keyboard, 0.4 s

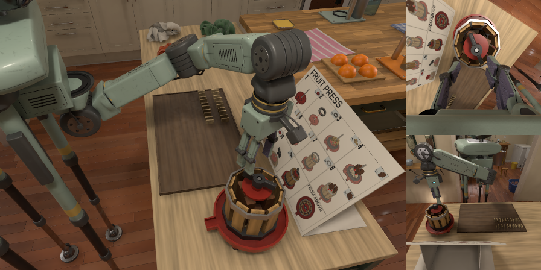R 121 449 376, 0 100 0, -81 1 -59, 55. Base. Camera 702, 0 71 70, 100 0 0

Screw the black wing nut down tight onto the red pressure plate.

> a26 w79 z15
